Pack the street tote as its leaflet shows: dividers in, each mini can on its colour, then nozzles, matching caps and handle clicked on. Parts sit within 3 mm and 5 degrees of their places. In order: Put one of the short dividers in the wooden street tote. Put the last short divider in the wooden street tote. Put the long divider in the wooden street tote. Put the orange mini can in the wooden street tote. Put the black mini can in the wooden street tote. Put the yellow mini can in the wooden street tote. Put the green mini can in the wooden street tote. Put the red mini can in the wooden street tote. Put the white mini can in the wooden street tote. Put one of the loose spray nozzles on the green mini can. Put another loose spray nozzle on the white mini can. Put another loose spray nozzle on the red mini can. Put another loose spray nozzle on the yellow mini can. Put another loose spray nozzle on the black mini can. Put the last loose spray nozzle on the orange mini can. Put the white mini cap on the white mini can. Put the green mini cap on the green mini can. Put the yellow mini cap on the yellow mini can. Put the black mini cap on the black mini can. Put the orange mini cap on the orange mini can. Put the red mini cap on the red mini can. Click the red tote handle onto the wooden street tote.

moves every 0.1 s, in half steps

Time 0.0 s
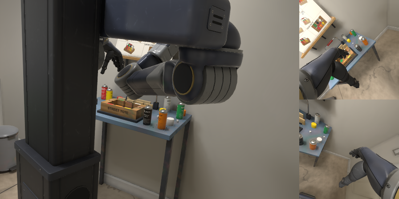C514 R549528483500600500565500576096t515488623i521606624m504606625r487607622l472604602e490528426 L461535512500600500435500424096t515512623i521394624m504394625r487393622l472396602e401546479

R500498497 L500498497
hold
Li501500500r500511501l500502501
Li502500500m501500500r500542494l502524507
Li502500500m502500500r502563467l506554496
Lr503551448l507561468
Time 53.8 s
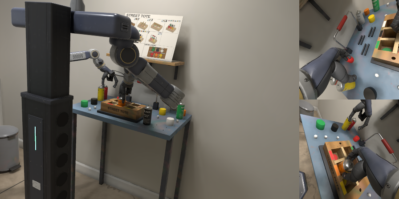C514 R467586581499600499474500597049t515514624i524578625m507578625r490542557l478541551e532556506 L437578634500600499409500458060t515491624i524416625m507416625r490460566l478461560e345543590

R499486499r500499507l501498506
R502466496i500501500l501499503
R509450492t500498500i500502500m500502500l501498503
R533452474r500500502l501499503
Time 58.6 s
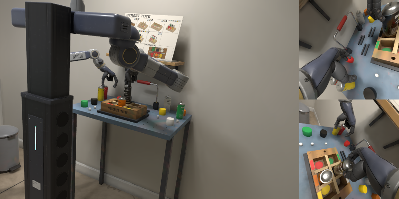C514 R473569595500600500474500597037t515520624i524572625m506572625r490542556l478542551e537539519 L437578634500600500409500458060t515491624i524416625m507416625r490460566l478461560e345543590

hold
hold
R503500497 L489496505500510500500
R503506497 L475492515501520501500
R500520497 L465490524503526500500
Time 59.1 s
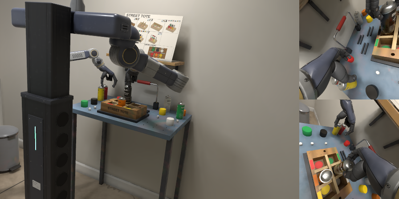C514 R474570595500600500474500597037t515520624i524572625m506572625r490542556l478542551e537540519 L434578636500600500406500465060t515491624i524416625m507416625r490460566l478461560e344542590

R500538497 L458488528501532499500
R500554497 L454488532500536500500e503482509
R501562499 L454488532500536500500e508478514
R500550497 L456488533500536500500e514478517
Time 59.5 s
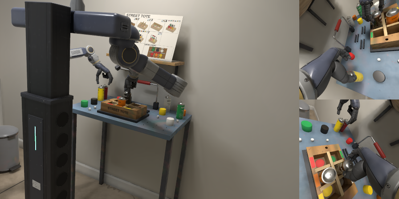C514 R474581595500600500474500597037t515520624i524572625m506572625r490542556l478542551e535546515 L424575644500600500401500490060t515491624i524416625m507416625r490460566l478461560e344539591

R500534497t501520496i499490498m500491497r500501500 L458492528501534501500
R500516497t500507499i500497499m500497499 L470508520501524501500
R500504497t500499500i500501500m500501500r500499500 L484524509500514500500
Rt500498500i500502500m500502500r500499500 L493520501
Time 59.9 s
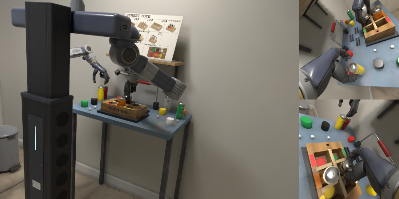C514 R474586595500600500474500597039t515519624i524573625m506573625r490542556l478542551e535548514 L418577649500600500400500509060t515491624i524416625m507416625r490460566l478461560e347538594

Rt500497500i500503500m500503500
R500500497t500496500i500504500m500504500
Rt500493500i500508500m500508500r500500503l500499504
R500496497t500495500r500499503l500499503
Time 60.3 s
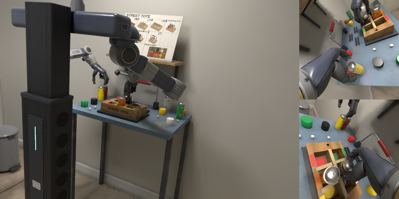C514 R473586595500600500474500597047t515515624i524577625m506577625r490541556l478542551e535548514 L417578649500600500400500509060t515491624i524416625m507416625r490460566l478461560e347538593

R501488499r500499507l501498506
R506468497l500499503
R516454496t500498500i500502500m500502500l500500503
R550458497m500502500r500500502l500500502e523474481
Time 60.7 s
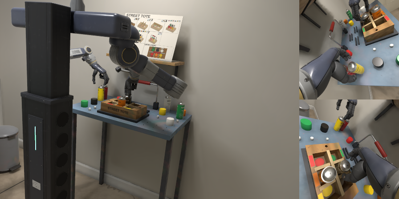C514 R475580595500600500474500597057t515511624i524583625m506583625r490540563l478540557e536546514 L417578649500600500400500509060t515491624i524416625m507416625r490460566l478461560e347538593

R582470497r500500502e530476459
R601480496r500500502e527484447
R606484496l501500501e520488451
R605486495e517490454
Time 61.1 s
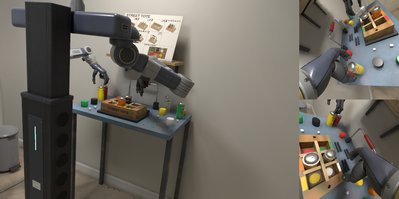C514 R496575595500600500474500597059t515510624i524584625m506584625r490540566l478539559e542542504 L418578649500600500400500509060t515491624i524416625m507416625r490460566l478461560e347538593

R603486496e514490459
R604490493e510490466
R605492492e508490471
R605496492e505494479
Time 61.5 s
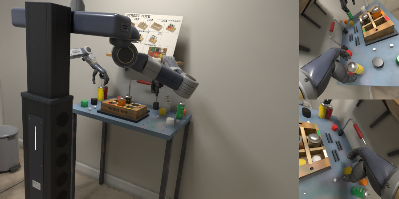C514 R519573594500600500474500597060t515510624i524584625m506584625r490540566l479540559e544540495 L418578649500600500400500509060t515491624i524416625m507416625r490460566l478461560e347538593

R604498491e503496483
R602502489e503494489
R602504489e504490496
R599504489
